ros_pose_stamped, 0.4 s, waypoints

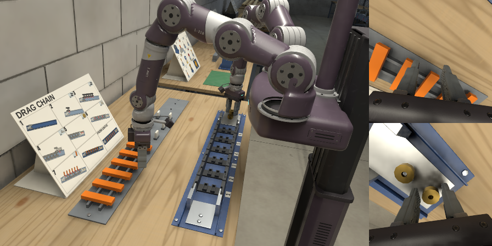R 234 -531 26, 0 -1 -100, 82 -58 0, 41. L 466 136 81, 0 0 -100, -38 92 0, 42. Base. Camera 144 958 656, 20 -88 -44, -96 -25 7
right_pose: {position: {x: 0.2341, y: -0.5310, z: 0.0262}, orientation: {x: 0.889, y: 0.459, z: -0.001, w: 0.003}}
right_gripper: {position: 0.0412}
left_pose: {position: {x: 0.4656, y: 0.1360, z: 0.0807}, orientation: {x: -0.195, y: 0.981, z: 0.001, w: 0.001}}
left_gripper: {position: 0.0417}
base: {forward: 0.0000, left: 0.0000, turn_left: 0.000}

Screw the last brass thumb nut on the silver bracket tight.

right_pose: {position: {x: 0.2340, y: -0.5311, z: 0.0260}, orientation: {x: 0.592, y: 0.806, z: 0.000, w: 0.004}}
left_pose: {position: {x: 0.4656, y: 0.1359, z: 0.0807}, orientation: {x: -0.195, y: 0.981, z: 0.000, w: 0.001}}
